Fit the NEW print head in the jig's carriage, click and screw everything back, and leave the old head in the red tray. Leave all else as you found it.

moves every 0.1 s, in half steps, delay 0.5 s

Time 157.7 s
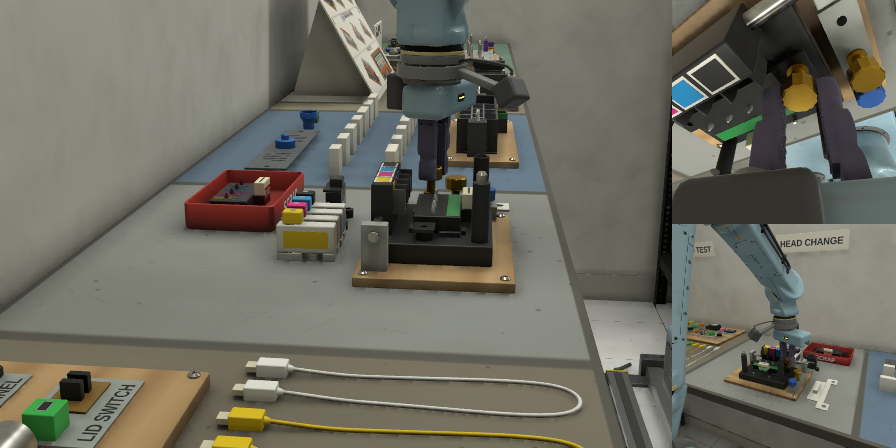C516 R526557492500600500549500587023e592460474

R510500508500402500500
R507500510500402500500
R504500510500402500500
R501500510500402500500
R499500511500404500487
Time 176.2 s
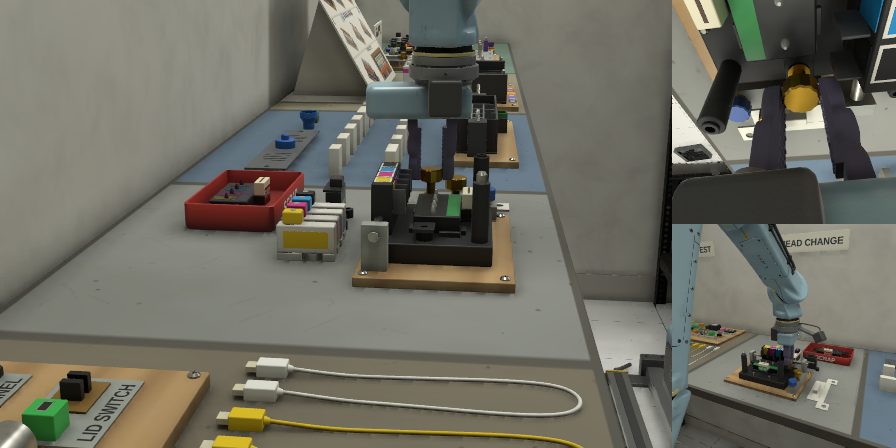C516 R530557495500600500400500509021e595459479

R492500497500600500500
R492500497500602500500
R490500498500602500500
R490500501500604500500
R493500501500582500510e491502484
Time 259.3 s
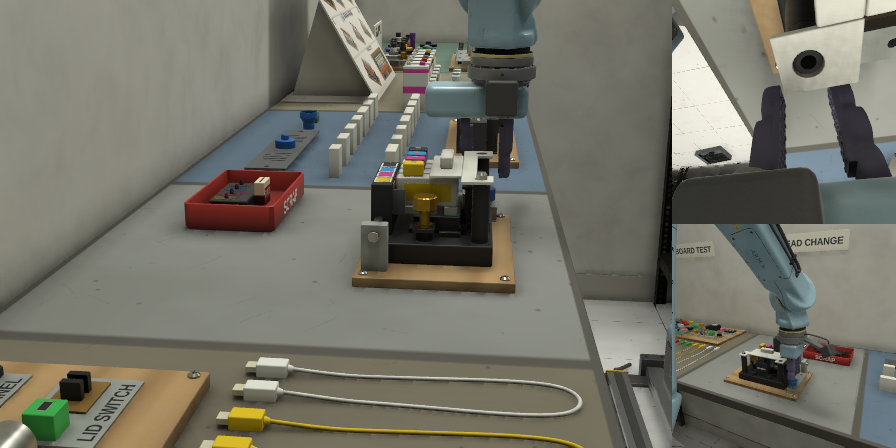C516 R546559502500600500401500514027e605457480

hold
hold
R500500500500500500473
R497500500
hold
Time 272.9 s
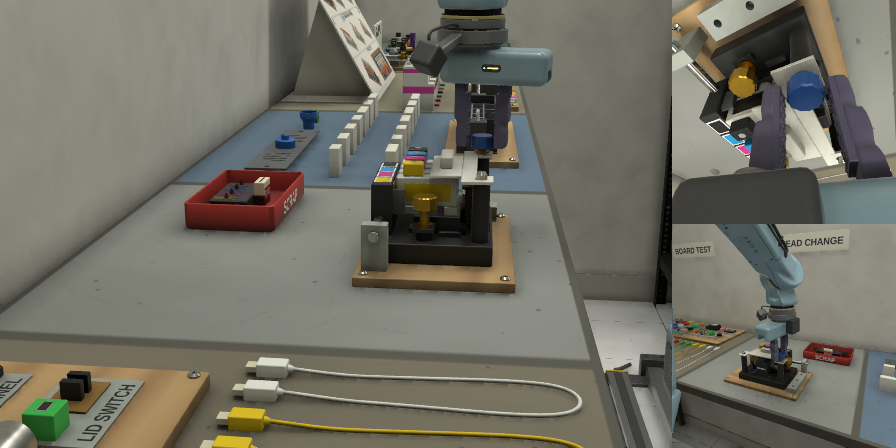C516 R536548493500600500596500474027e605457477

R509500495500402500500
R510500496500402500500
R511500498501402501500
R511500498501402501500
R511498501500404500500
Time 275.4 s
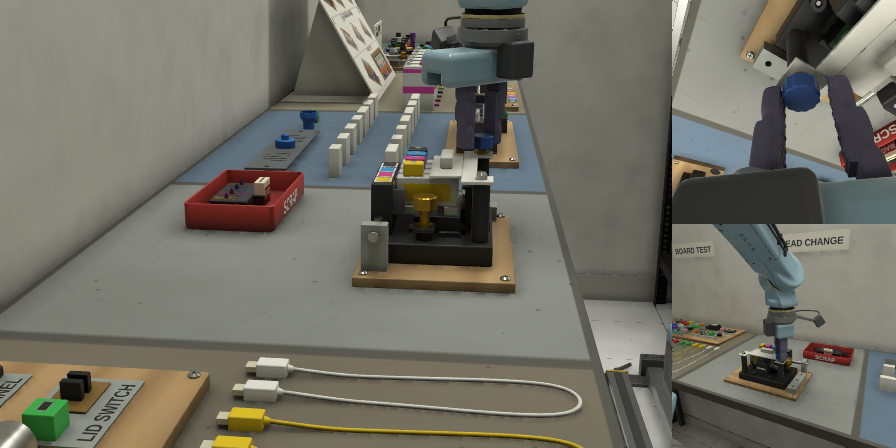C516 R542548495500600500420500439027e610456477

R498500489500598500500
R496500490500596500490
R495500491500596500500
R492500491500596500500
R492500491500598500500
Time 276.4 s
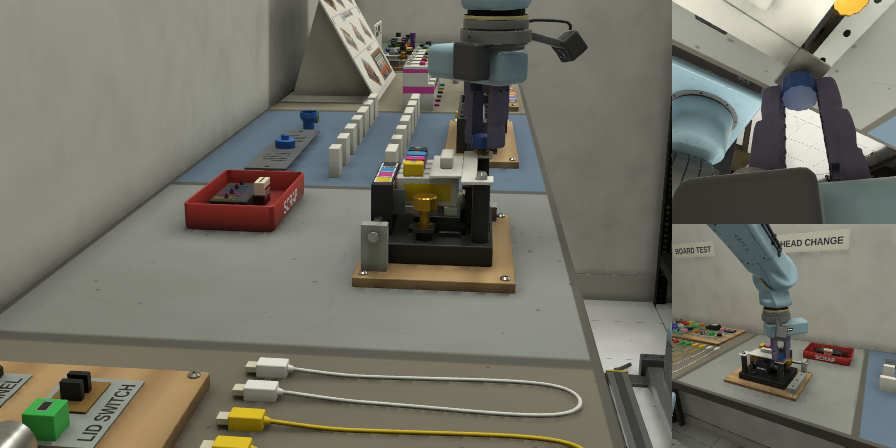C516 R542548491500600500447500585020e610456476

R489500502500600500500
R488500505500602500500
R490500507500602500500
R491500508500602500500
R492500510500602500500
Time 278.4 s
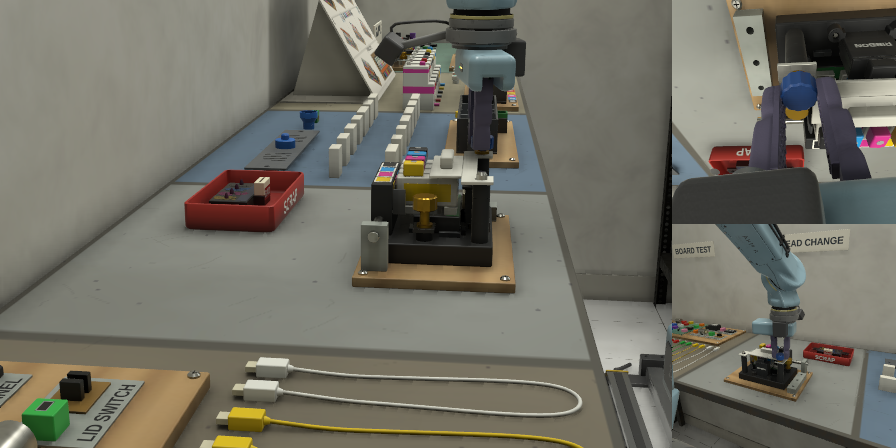C516 R539548495500600500497500400020e607456477

R493500490500398500500
R496500490500398500500
R498500489500398500500
R499500487500398500500
R503500489500398500500
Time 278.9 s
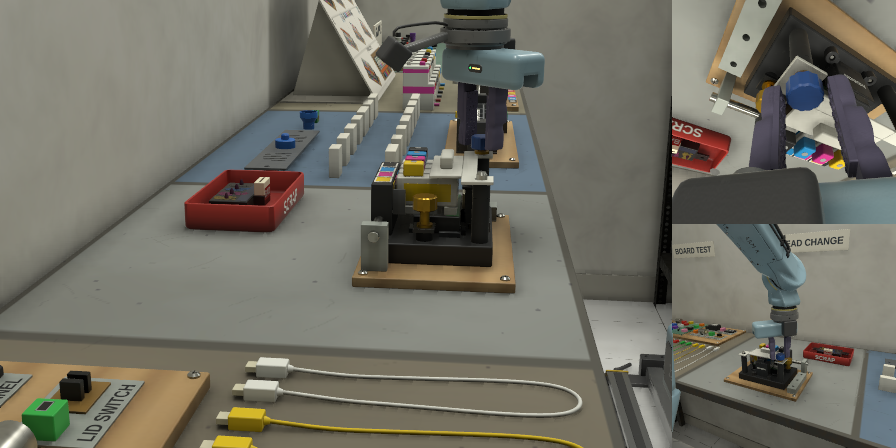C516 R537548495500600500573500432027e606457477

R506500489500398500500
R508500490501400501500
R508500490501400501500
R509500495500400500500
R510500496501402499500
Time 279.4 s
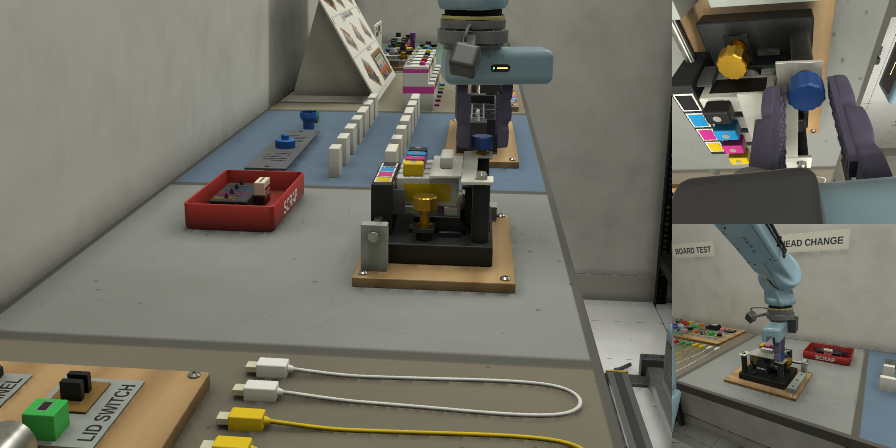C516 R536548492500600500599500512027e606457477

R511500498500402500500
R511500498500402500500
R510500502500404500500
R510500505500404500500
R511500506500402500500
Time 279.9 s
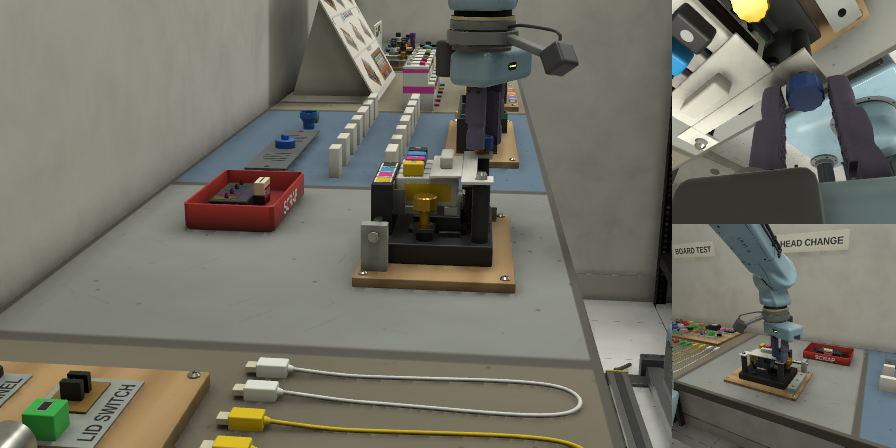C516 R538548490500600500549501587027e608456477

R510500508501404501500
R507500507501406501500
R505500509500406500500
R504500510500408500500
R501500513500406500500
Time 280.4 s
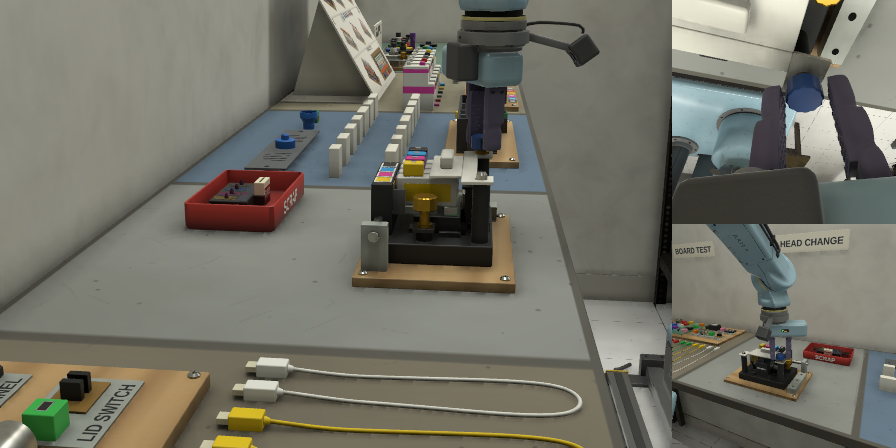C516 R541549490500600500461501592027e610456476

R497500511500406500500
R495500507500426500487
R497500500500494500500
R499500496500562500500
R498500491500592500500
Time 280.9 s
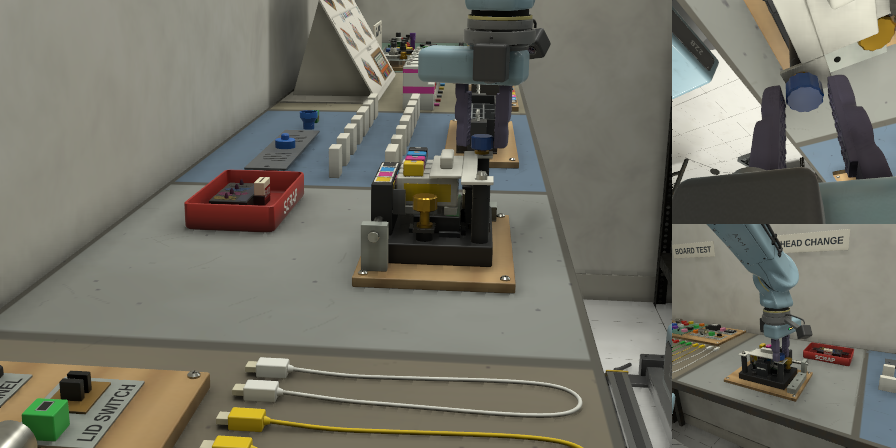C516 R543549492500600500404500527027e611456476

R498500491500596500500
R496500493500596500500
R495500494500596500490
R493500493500598500500
R493500495500598500500
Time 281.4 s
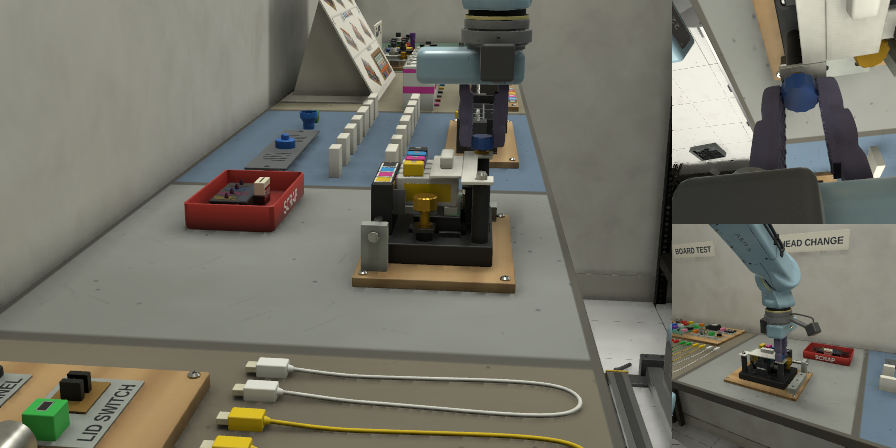C516 R542549493500600500404500528020e611456477

R492500497500596500500
R492500497500596500500
R490500498500596500500
R492500500500598500500
R491500502500600500500
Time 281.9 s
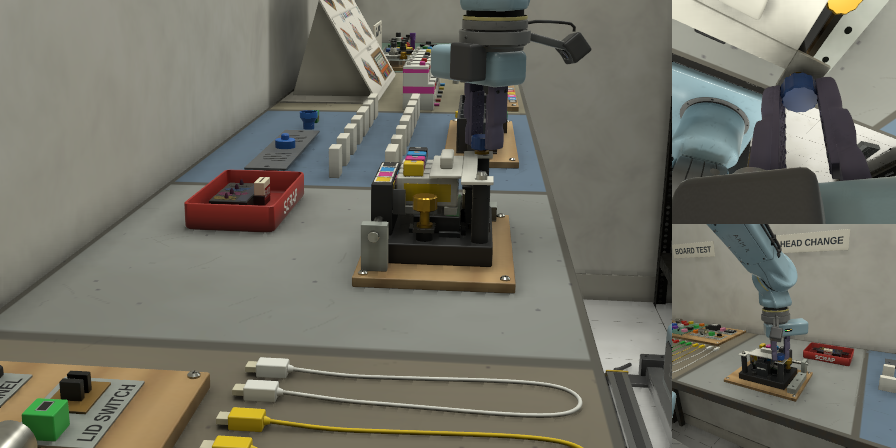C516 R541549491500600500455500589020e610456476

R491500502500600500500
R493500504500598500500
R494500505500600500500
R494500505500600500500
R495500507500600500500
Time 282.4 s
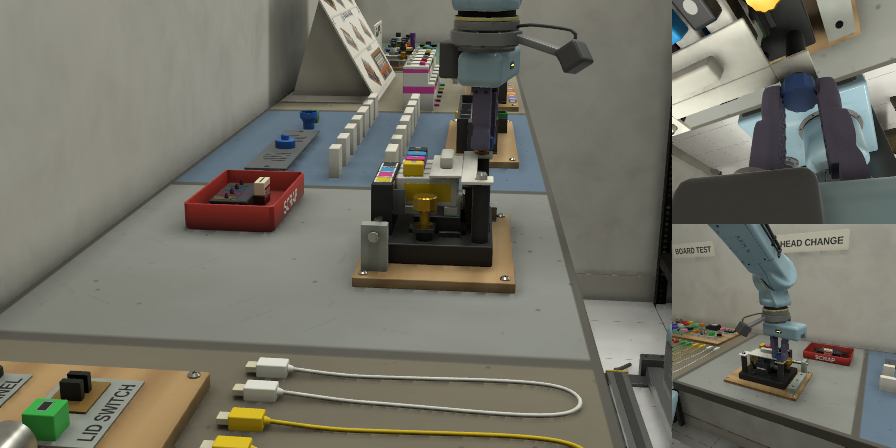C516 R539549490500600500544500590020e608456477

R497500508500602500500
R500500508500600500500
R500500508500600500500
R502500509499602501500
R504500507499602501500
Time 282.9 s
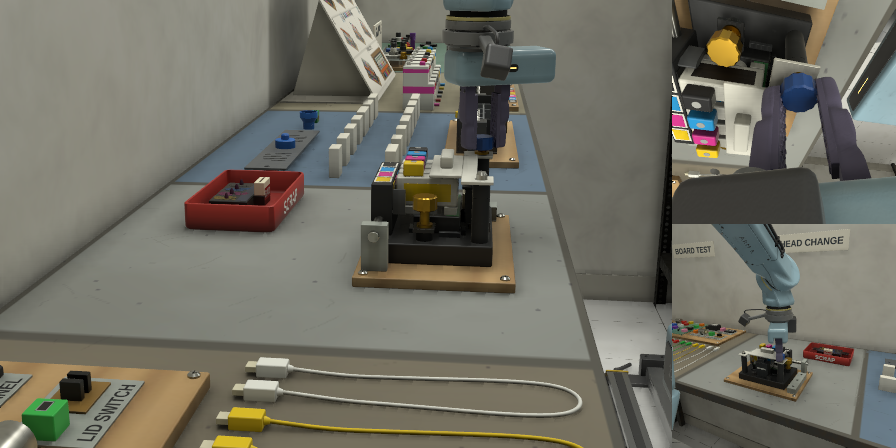C516 R537549492500600500598500518020e607456477

R505500506500604500500
R508500506500604500500
R507500505500588500500
R504500502500548500500
hold
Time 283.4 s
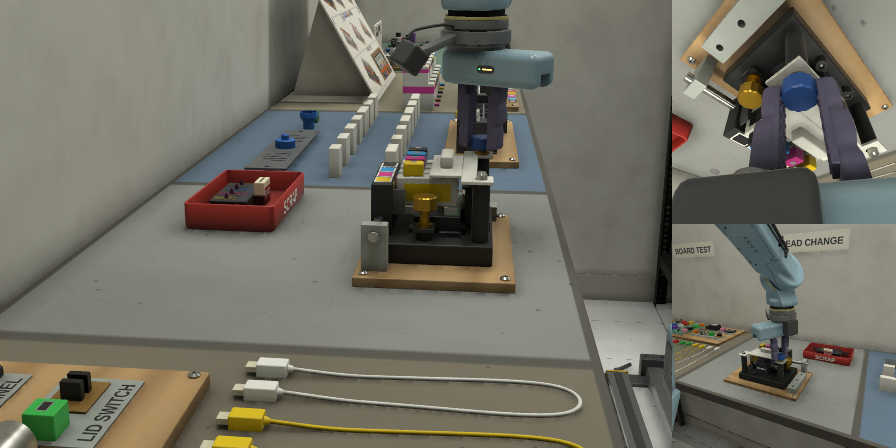C516 R537549494500600500573500431020e606457477

hold
R500500500500502500510
R500500500500502500507
hold
R500500500
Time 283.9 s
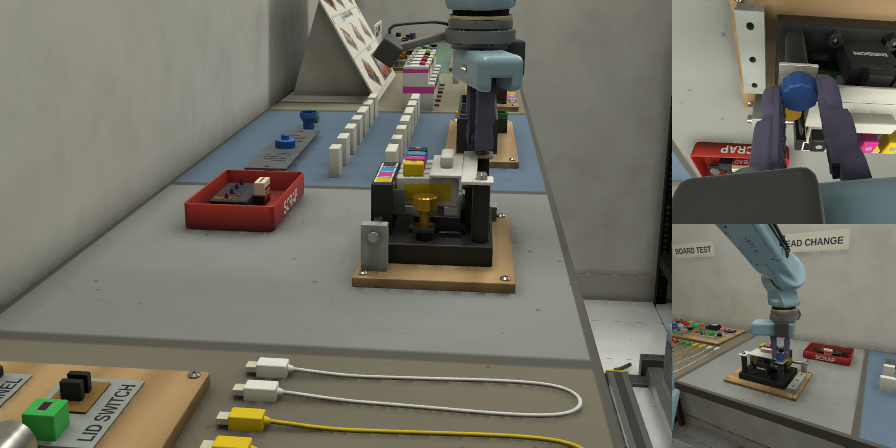C516 R539549495500600500513500401020e607456477

R500498500
R501482501
R501458504
R514430509
R528412510500500500518
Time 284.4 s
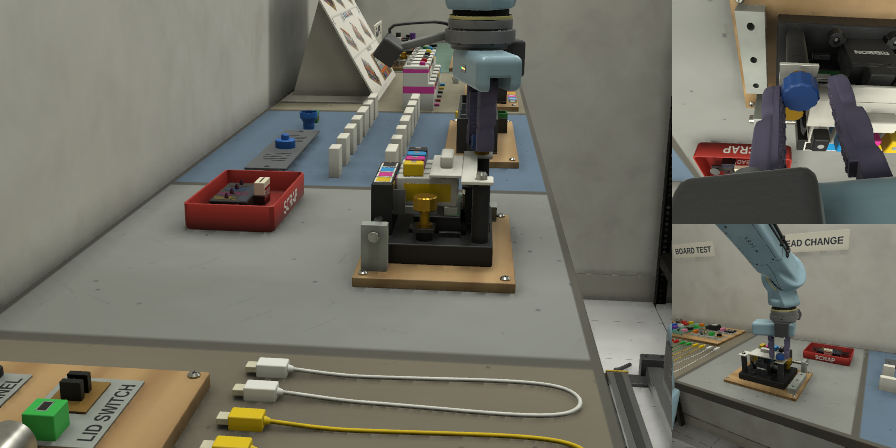C516 R539549495500600500512500401027e607456477

R532418509
R526440508
R515468505
R507488502
hold
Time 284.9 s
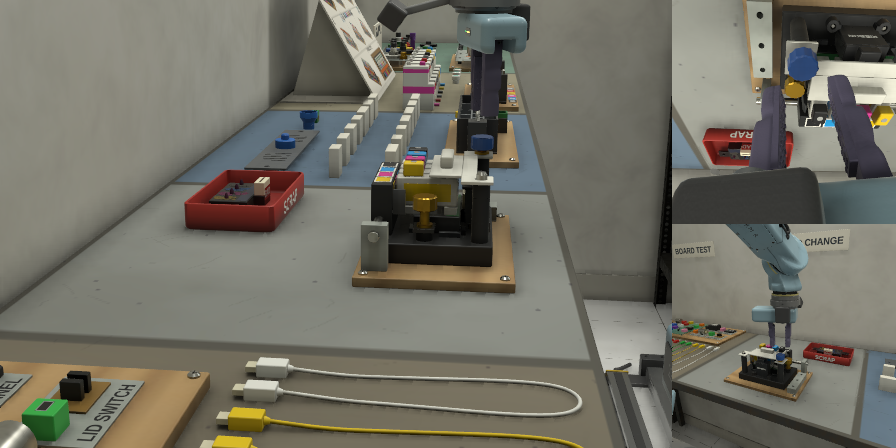C516 R541537497500600500512500401027e612456477

hold
hold
hold
hold
hold
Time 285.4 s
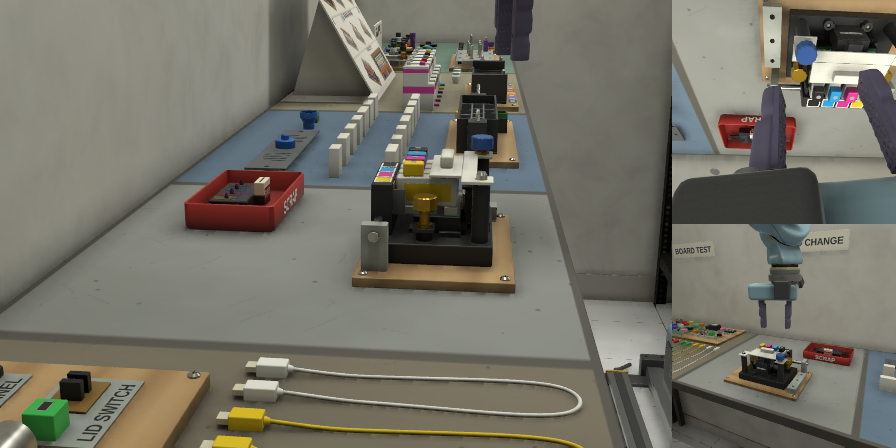C516 R545526498500600500512500401045e622455476

hold
hold
hold
hold
hold
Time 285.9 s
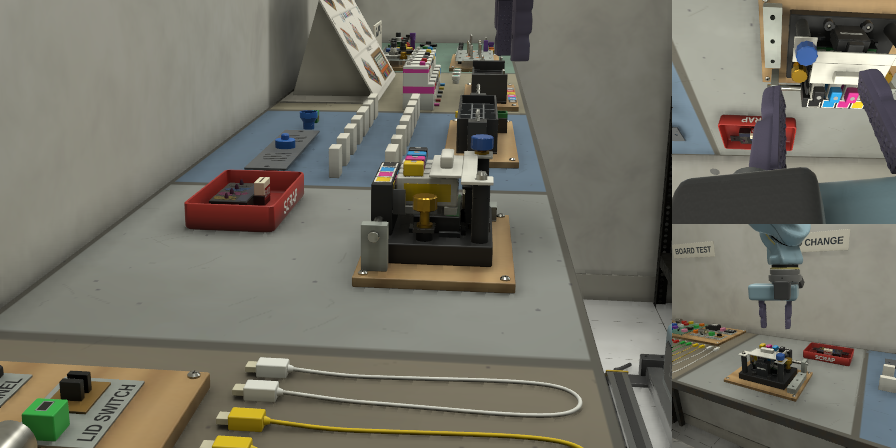C516 R545526498500600500512500401045e621455476

hold
hold
hold
hold
hold
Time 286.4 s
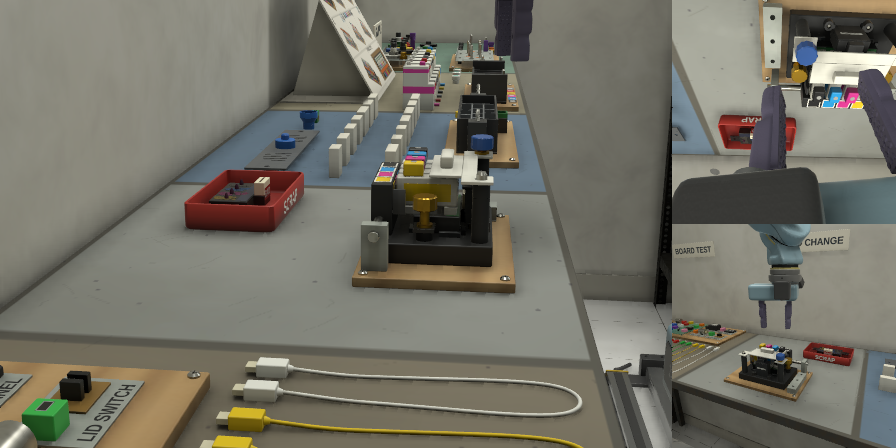C516 R545526498500600500512500401045e621455476

done
